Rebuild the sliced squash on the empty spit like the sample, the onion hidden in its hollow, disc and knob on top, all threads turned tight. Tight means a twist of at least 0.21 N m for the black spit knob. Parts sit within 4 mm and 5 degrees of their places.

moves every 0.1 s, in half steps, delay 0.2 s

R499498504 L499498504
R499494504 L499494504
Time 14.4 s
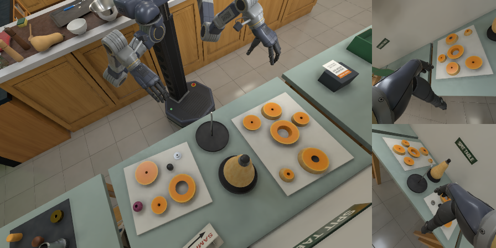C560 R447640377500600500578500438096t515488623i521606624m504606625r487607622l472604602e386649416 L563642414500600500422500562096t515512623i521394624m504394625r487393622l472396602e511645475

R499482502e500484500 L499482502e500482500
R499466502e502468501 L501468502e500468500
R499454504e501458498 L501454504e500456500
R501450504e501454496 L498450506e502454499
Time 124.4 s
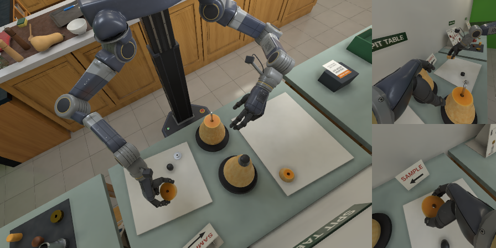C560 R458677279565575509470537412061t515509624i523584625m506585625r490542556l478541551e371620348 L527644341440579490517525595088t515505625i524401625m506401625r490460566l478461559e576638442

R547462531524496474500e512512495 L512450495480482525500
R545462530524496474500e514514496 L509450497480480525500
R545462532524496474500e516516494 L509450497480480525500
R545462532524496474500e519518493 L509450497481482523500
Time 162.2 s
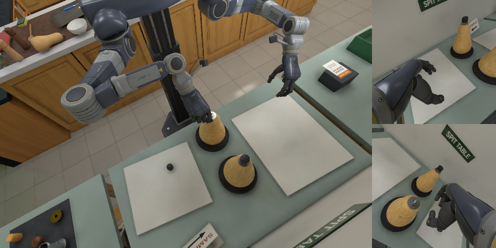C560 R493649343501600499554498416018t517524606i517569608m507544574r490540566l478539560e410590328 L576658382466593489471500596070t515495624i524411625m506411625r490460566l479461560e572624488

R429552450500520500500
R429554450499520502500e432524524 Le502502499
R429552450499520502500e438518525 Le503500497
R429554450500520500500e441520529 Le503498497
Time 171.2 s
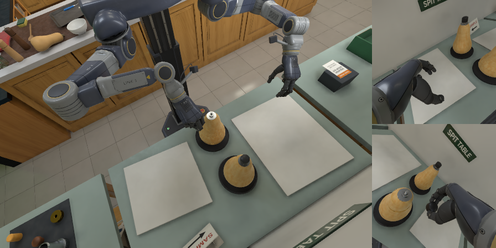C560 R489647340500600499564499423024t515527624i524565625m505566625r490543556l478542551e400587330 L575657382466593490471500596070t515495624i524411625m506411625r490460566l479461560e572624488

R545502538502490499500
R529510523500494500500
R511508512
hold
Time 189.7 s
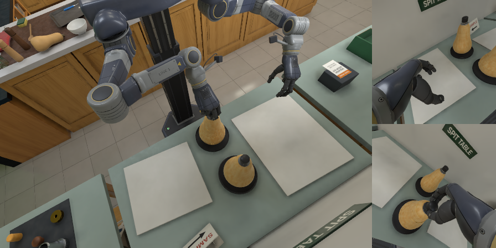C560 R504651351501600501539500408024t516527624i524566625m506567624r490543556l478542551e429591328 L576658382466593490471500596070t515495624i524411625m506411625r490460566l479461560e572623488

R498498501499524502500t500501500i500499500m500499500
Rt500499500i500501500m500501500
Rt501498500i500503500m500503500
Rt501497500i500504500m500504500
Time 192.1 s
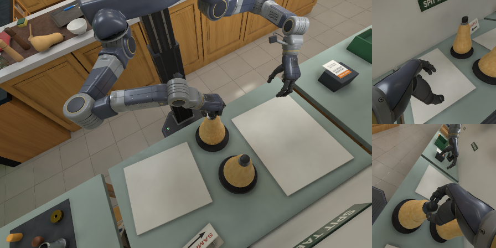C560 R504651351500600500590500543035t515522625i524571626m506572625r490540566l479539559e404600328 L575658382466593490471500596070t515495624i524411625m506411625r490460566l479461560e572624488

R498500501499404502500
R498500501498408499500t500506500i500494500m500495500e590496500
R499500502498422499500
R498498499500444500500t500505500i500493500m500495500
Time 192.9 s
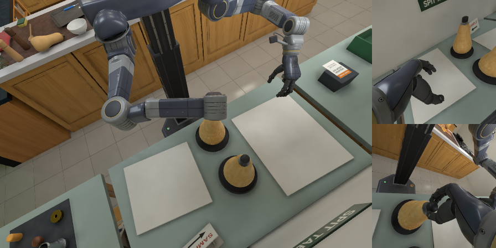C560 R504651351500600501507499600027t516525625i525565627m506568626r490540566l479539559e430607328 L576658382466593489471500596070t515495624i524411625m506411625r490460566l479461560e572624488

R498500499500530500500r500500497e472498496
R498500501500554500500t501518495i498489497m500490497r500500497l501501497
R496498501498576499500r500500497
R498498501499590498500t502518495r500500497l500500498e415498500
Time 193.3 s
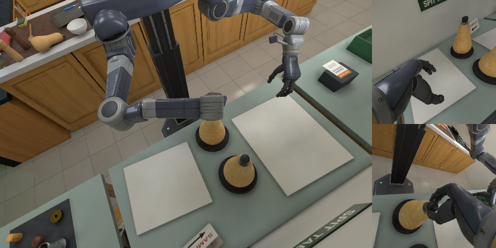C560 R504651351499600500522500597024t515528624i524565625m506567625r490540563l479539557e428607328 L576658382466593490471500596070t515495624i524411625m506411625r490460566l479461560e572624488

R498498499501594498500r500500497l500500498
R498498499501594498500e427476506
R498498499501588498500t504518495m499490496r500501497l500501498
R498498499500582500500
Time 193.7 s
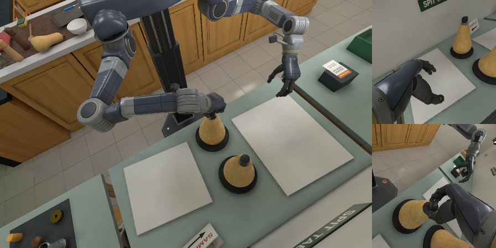C560 R504651351499600500578501563024t514527624i524565626m507567626r490540559l479540554e411606328 L575658382466593489471500596070t515495624i524411625m506411625r490460566l479461560e572624488

R498498501500578500500e480436503
R498498501498576499500t502518495r499501499l500501499e500460500
R498498501498574499500e514512496
R498498501500576500500
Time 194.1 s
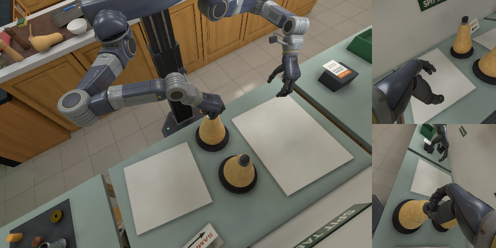C560 R504651351499600500600501506024t516527624i524565626m506567625r490541557l479541552e403596329 L576658382466593490471500596070t515495624i524411625m506411625r490460566l479461560e572624488

R496498501500580500500r500502499
R498498501498586499500
R498498501500592500500e595494495
R498498499500596500500
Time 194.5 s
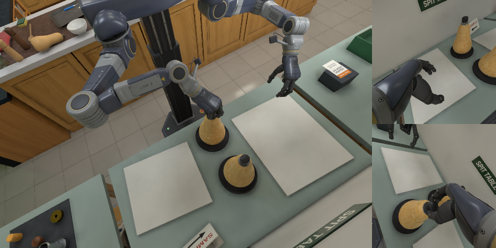C560 R504651352500600500586500449024t515527624i524565626m506567625r490542556l478542551e409597327 L576658382466593490471500596070t515495624i524411625m506411625r490460566l479461560e572624488

R498498499500596500500e613496513
R498498501500584500500e597476518
R496498501499566502500t502516496i499491498m500492498e575450522
R496498501499538502500t501507499i499496499m500497499e543450517
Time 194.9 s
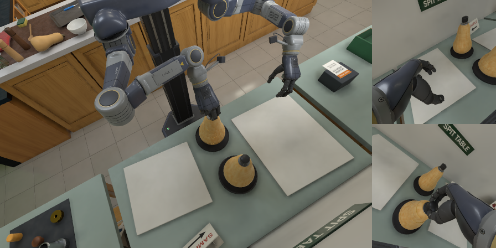C560 R504651351501600500532500405024t515527624i524565626m506567625r490543556l478542551e431596328 L576658382466593490471500596070t515495624i524411625m506411625r490460566l479461560e572624488

R496498501500514500500t500499500i500501500m500501500e514468508
Rt500498500i500502500m500502500
Rt501497500i500503500m500503500
R498500501t500496500i500504500m500504500
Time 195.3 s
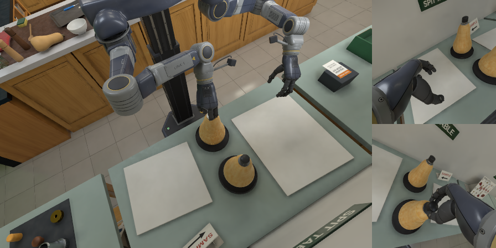C560 R504651351500600500508500400027t515525625i524566626m506568626r490543556l478542551e441587331 L576658382466593490471500596070t515495624i524411625m506411625r490460566l479461560e572624488

Ri499506500r500499504l500499501
Ri499504500l501498505
Rr500498507l500499504
R498498501500490500500i500499500r500500504l500499503
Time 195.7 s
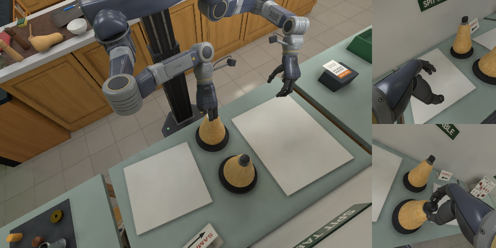C560 R504651351500600500509500400035t515522625i524572626m506572626r490542558l478541552e442587331 L576658382466593490471500596070t515495624i524411625m506411625r490460566l479461560e572624488

R496498501500468500500r500500503l500500502
R496498501500444500500m501500500r500500502e443488487
R496500501500424500500t500501500l501500502
R496500501500410500500r500500502e398494486
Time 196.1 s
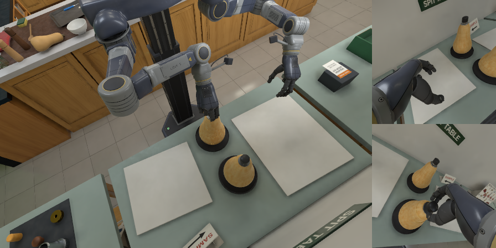C560 R504651352500600500525500403036t515521625i524572626m506572626r490542563l478540556e439587330 L576658382466593489471500596070t515495624i524411625m506411625r490460566l479461560e572624488

R495498503501404498500r500499501l500500502
R496498501501408498500r500499501e398504501
R496498501501416498500r500499501e420486510
R498498501501424498500
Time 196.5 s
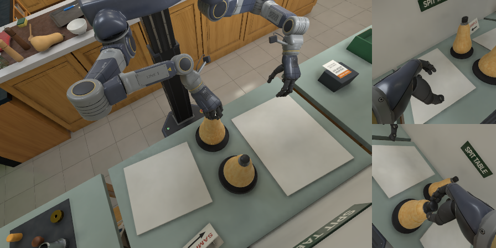C560 R504651352499600500580501440035t515522625i524572626m507572626r490541565l478540559e418586328 L575658382466593489471500596070t515495624i524411625m506411625r490460566l479461560e572624488

R498498499501428498500l501499501
R498500499501432498500
R498498499501434498500
R498498499500428500500e500590492
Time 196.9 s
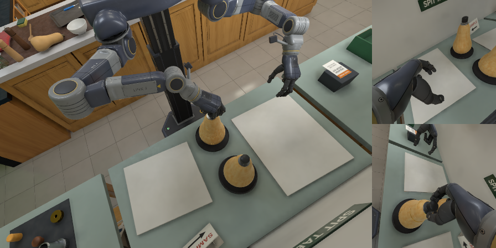C560 R504651351499600499600501494035t515522625i524572626m507572626r490540566l479539560e405585329 L576658382466593489471500596070t515495624i524411625m506411625r490460566l479461560e572624488

R498500499500422500500e519604493
R498502501500414500500
R498500501500408500500
R498498501500404500500e581522495
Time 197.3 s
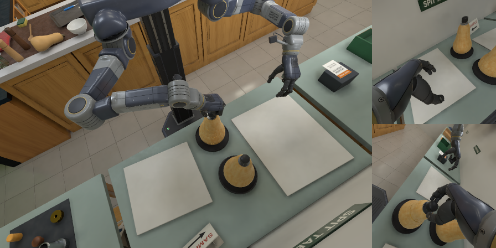C560 R504651351500600500588500548035t515522625i524572626m507572626r490540566l479539560e404601328 L575658382466593490471500596070t515495624i524411625m506411625r490460566l479461560e572624488

R498500499500404500500
R500500500498414499500t500506500i500492500m500494500e587494501
R499500502498428501500
R498498501498452501500t500506499i500492499m500494499
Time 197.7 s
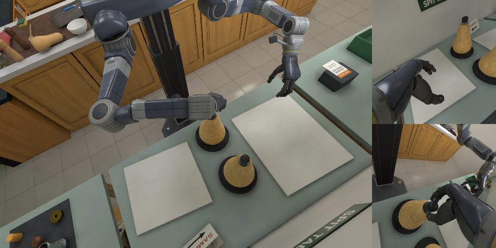C560 R504651351500600501535499594034t515522625i524571626m507572626r490540566l479539560e420608327 L576658382466593490471500596070t515495624i524411625m506411625r490460566l479461560e572624488

R496498501500480500500t500502499m500499499
Rt500509498i499493498m500497499r500500499l500500499
R496498499t501516496i499491497m499494498r500500497l500500497
R496498499498514499500t501520495i498489497m499492497l501500497
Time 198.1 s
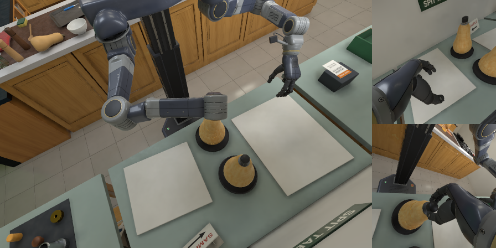C560 R504651351500600501507499600027t515525625i524566626m507567625r490540566l479539560e430607328 L576658382466593489471500596070t515495624i524411625m506411625r490460566l479461560e572624488

R498498499498536499500r500500497e464498495
R498498501500560500500t502515496i498490497r500500497l501501497
R498498501500582500500t502517495i498489497r500500497e426500497
R498498499500594500500t502518495m500492497r500500497l500500498
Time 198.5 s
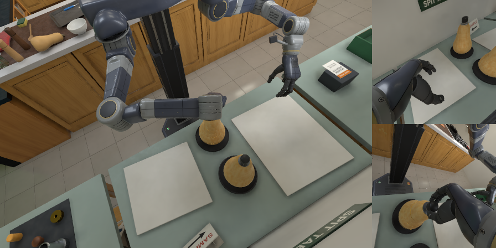C560 R504651351500600500525500597025t515527624i524566626m506567625r490540563l479539557e427607328 L576658382466593490471500596070t515495624i524411625m506411625r490460566l479461560e572624488

R498498499498596499500t502516495i498490497r500500497l500500498e420482503
R498498499499592498500t502518495i498489497l500500498
R498498499501584498500r500501498l500501498e448456505
R498498499501580498500r500501498
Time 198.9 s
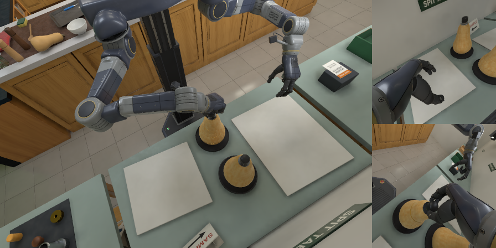C560 R504651351499600499581501558025t515527624i524566626m506567625r490540559l479539553e410605328 L576658382466593489471500596070t515495624i524411625m506411625r490460566l479461560e572624488

R498498499498576499500l500501499
R498498501498572499500e502458501
R498498501500572500500r499501499l500501499
R498498499500574500500t501515496i498490497m500493498
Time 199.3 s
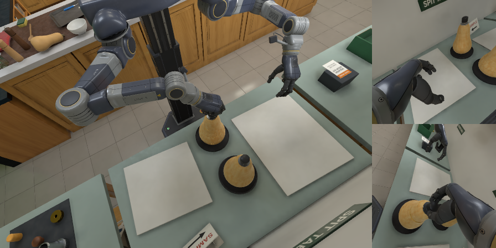C560 R504651352500600500600500503025t515527624i524566626m506567625r490541557l479541552e403594329 L576658382466593489471500596070t515495624i524411625m506411625r490460566l479461560e572624488

R498498499500578500500t502517495i498489496m500492497r500502499
R496498499500586500500t501515496i498490497m500493498
R498498499500592500500t502517495i498489497m500492497r500502499
R498498501500594500500t501512497i499491498m500494498e608500503
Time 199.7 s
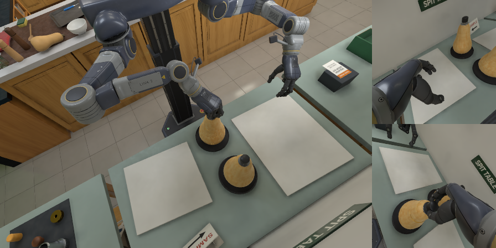C560 R504651352500600500585500448025t515527624i524566626m506567625r490542556l478541551e410590328 L576658382466593490471500596070t515495624i524411625m506411625r490460566l479461560e572624488

R496498499500594500500t501513497
R496498501498582499500t502515496i498490497m499493498e593500517
R496498501498564501500t501511497i498493498m500496498e570478519
R496498501499536502500t501504499i499498499m500498499e538472513
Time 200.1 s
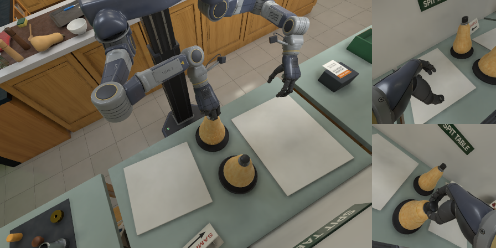C560 R504651351501600500532500405025t515526624i525565626m507567625r490543556l478541551e432591328 L576658382466593490471500596070t515495624i524411625m506411625r490460566l479461560e572624488

Rt500499500i500501500m500501500
R496498501500502500500t500498500i500502500m500502500
Rt500497500i500503500m500503500
Rt500496500i500504500m500504500
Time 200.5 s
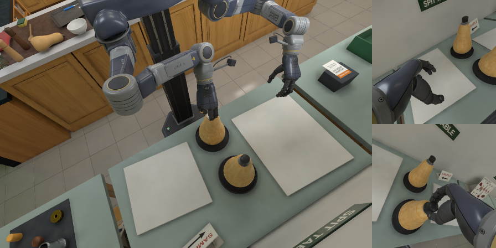C560 R504651351500600500509500400028t515525624i524567626m507568625r490543556l478541551e441587331 L576658382466593490471500596070t515495624i524411625m506411625r490460566l479461560e572624488

Ri500505500m500503500r500499502l501498502
Rt500499500m500501500r500498506l500498505
Ri500501499r500498504l500499504
R496500501500488500500r500497504l500499503
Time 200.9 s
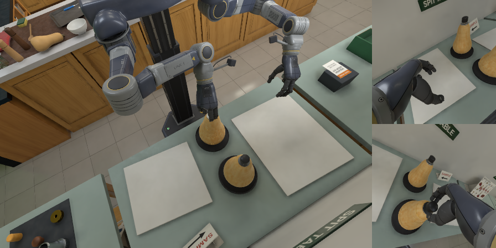C560 R504651351500600499509499400036t514521625i524572626m507572625r490543557l479540552e442587331 L576658382466593490471500596070t515495624i524411625m506411625r490460566l479461560e572624488

R496500501500466500500r500498504l500500502
R496498501500442500500e441492487
R496498501500422500500l501500502e415486485
R496498501501410498500r500500502
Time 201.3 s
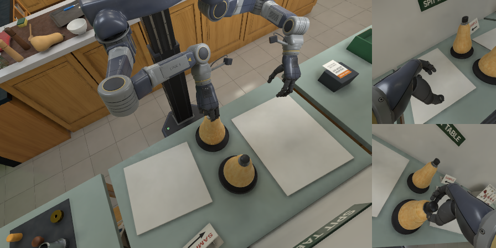C560 R504651351500600500527500404036t515521624i524572625m507572625r490539563l478539556e438587330 L576658382466593489471500596070t515495624i524411625m506411625r490460566l479461560e572624488

R495500503502404499500l500500502e387504494
R495498503500408500500r500501501l500500502
R496498501501418498500r500501501e424492509
R498500501502424499500
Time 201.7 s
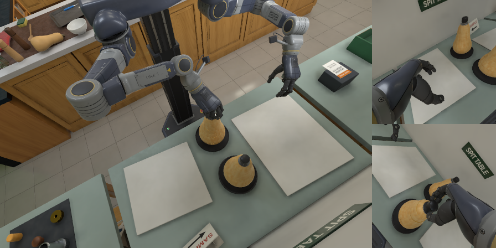C560 R504651351499600500581501442036t515521624i524572625m507572625r490539565l478539559e418586328 L575657382466593489471500596070t515495624i524411625m506411625r490460566l479461560e572624488

R498498499501430498500
R500498500501434498500
R498498499501434498500
R498498499501426498500e500590494
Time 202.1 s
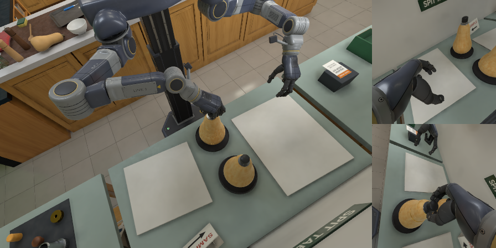C560 R504651351499600499600501494036t515521624i524572625m507572625r490540566l479539560e405585329 L576658382466593489471500596070t515495624i524411625m506411625r490460566l479461560e572624488

R498500499500420500500e521604494
R498500501500414500500
R498500501500408500500
R498500501498404499500e581518495
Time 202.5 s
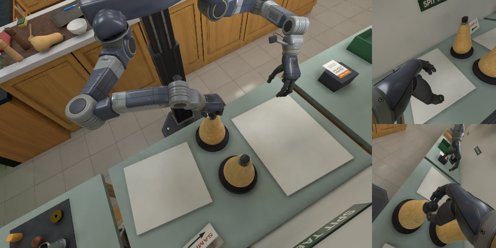C560 R504651351500600500587500549036t515521624i524572625m507572625r490540566l479539560e405602328 L575658382466593490471500596070t515495624i524411625m506411625r490460566l479461560e572624488

R498500499498404501500t500501500m500499500
R498498499498414501500t500505500i499496500m500495500e587490501
R499500502500430500500
R498500499500456500500t500505500i500496500m500495500
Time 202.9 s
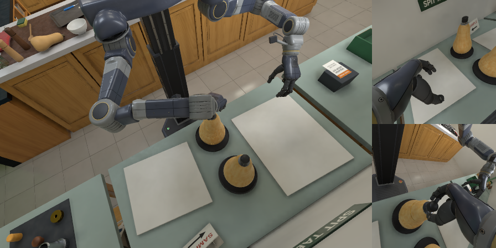C560 R504651351500600500534500594035t515522624i524572625m507571625r490540566l479539560e420608327 L576658382466593490471500596070t515495624i524411625m506411625r490460566l479461560e572624488

Rt500502500i500496500m499500500
R496498501498496501500t500499500i500496500m500501500
R496498501498500499500t500502499i500501500m500498499
R496500501500516500500t501509498i500498499m500494498r500500499l500500499
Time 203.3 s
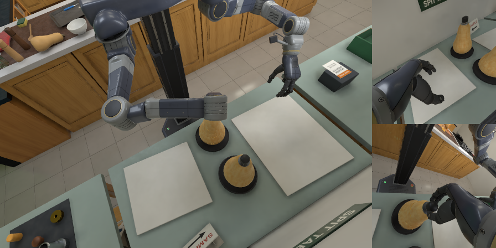C560 R504651351500600500507500600027t515525625i524567625m506568626r490540566l479539560e430607328 L576658382466593489471500596070t515495624i524411625m506411625r490460566l479461560e572624488

R496500501500540500500t501514497i499495499m500492498r500500497l501500497e462500495
R496498501498564499500i499495499
R496498501498582499500r500500497l501501497e421502498
R498500501501592498500t502513496i499495498m500492497r500500497l501500497
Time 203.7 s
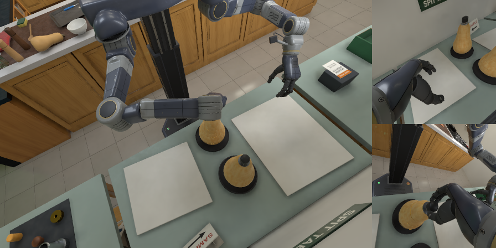C560 R504651351500600500527501596025t514527624i524567625m506567625r490540564l479539558e426607328 L576658382466593490471500596070t515495624i524411625m506411625r490460566l479461560e572624488

R498500501501596498500t502515496i499494498m499491497r500500497l500500498e424482504
R498498501501592498500t503516495i499493498m499490496r500500497l500500498
R498498501501584498500r500500497l500500498
R498498501500580500500l500501498e470440504
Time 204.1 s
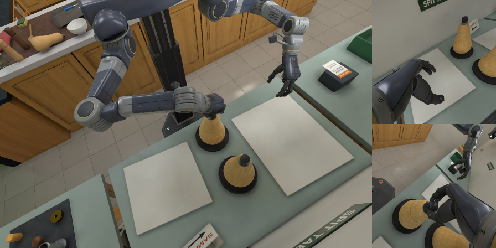C560 R504651351499600500582501557024t514528624i524567625m506567625r491540561l479539555e409605328 L575658382466593489471500596070t515495624i524411625m506411625r490460566l479461560e572624488

R498498501500576500500t502516496m500491497r500501498l500501498
R498498501500572500500e508466500
R498498501498572499500
R498498501501574498500r499501499l500501499
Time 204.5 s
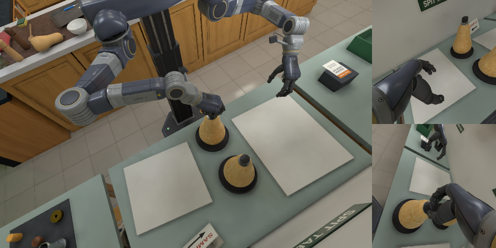C560 R504651351499600500600501501024t515528624i524567625m506567625r491540558l479541552e403594329 L576658382466593490471500596070t515495624i524411625m506411625r490460566l479461560e572624488

R498498501501578498500
R499498502500586500500e579490492
R500498500500592500500r500502499
R500498500500596500500e613496506
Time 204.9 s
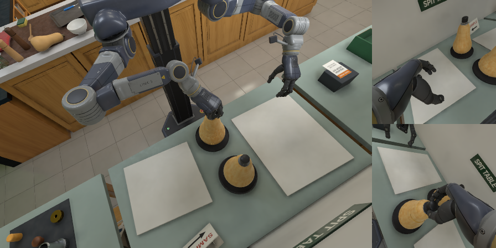C560 R504651352500600500584500446024t515528624i524567625m506567625r490541557l478542551e410592328 L576658382466593490471500596070t515495624i524411625m506411625r490460566l479461560e572624488

R500498500500594500500
R498498499499580502500e589498516
R498498501499562502500t501512497i499495499m500493498e566478517
R498498501500534500500t500504499i500498500m500498499
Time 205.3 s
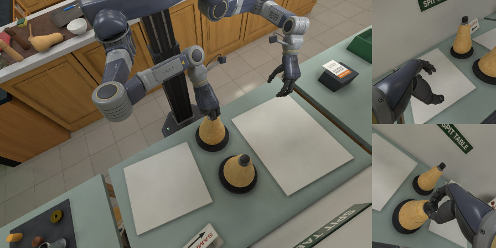C560 R504651352500600500530500405024t515528624i524566625m506567625r490543556l478542551e433591328 L576658382466593490471500596070t515495624i524411625m506411625r490460566l479461560e572624488

R498498501500512500500t500499500i500501500m500501500
R496500501t501498500i500502500m500502500
Rt501497500i500504500m500503500
Rt501497500i500504500m500503500
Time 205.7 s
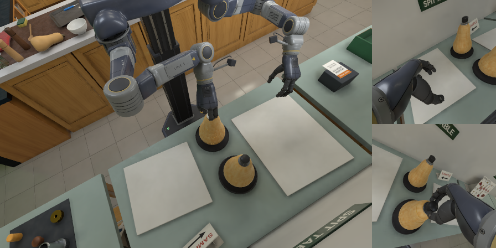C560 R504651351500600500508500400027t514526624i524567625m506568626r490543556l478542551e442589331 L576658382466593490471500596070t515495624i524411625m506411625r490460566l479461560e572624488

Ri500502500
R498500501500494500500t500498500r500498504l500499504e494494498
R498498501500474500500r500499503l500499503e478488496
R496498501500452500500r500498506l501498506
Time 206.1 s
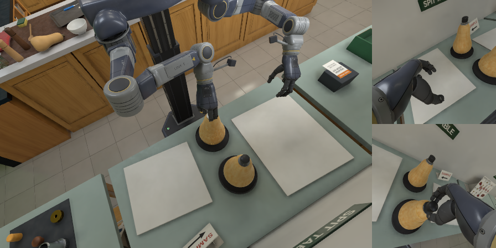C560 R504651352500600500509500400034t515523624i524571625m506571626r490543556l478542551e442589331 L576658382466593490471500596070t515495624i524411625m506411625r490460566l479461560e572624488

R496500501500430500500i500501500r500500504l500499503e424488484
R496498501501412498500r500500504l500500503
R496498501501406498500r500500502l500500502e390496492
R496498501500406500500r500500502
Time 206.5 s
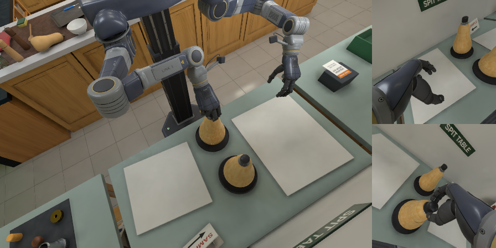C560 R504651351499600500549500413035t515522624i524571625m506572626r490541562l478539557e432586329 L576658382466593489471500596070t515495624i524411625m506411625r490460566l479461560e572624488

R498498501500412500500r500500502e415494506
R498498501502422499500l501500501e435486510
R498498501502428499500r500499501
R498498499501432498500r500499501
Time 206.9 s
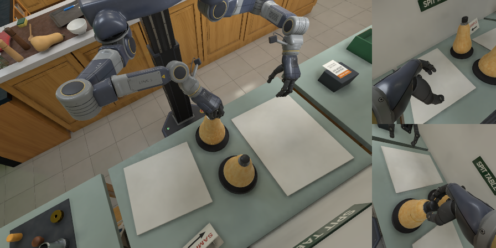C560 R504651352499600499593501464035t515522624i524572625m506572626r490541565l478539558e411585328 L575658382466593489471500596070t515495624i524411625m506411625r490460566l479461560e572624488

R499498498501434498500
R498498499501430498500e492576493
R498500499501422498500e512606493
R498502499500416500500
